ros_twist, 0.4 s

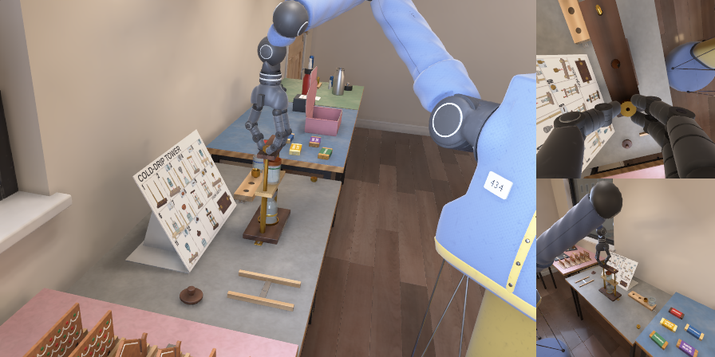R 443 -582 307, 0 0 -100, -48 88 0, 15, tips 0 -18 175, 15 18 177, -15 20 178. Base. Camera 1035 493 744, -45 -80 -40, -88 47 6

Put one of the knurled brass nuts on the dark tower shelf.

twist: {linear: {x: -0.006, y: -0.001, z: -0.001}, angular: {x: -0.01, y: 0.00, z: -1.81}}
gripper: {position: 0.000}
thumb: {thumb_x: 0.000, thumb_y: 0.000, thumb_z: 0.000}
index: {index_x: 0.000, index_y: 0.000, index_z: 0.000}
middle: {middle_x: 0.000, middle_y: 0.000, middle_z: 0.000}
cmd_vel: {linear: {x: 0.000, y: 0.000}, angular: {z: 0.000}}
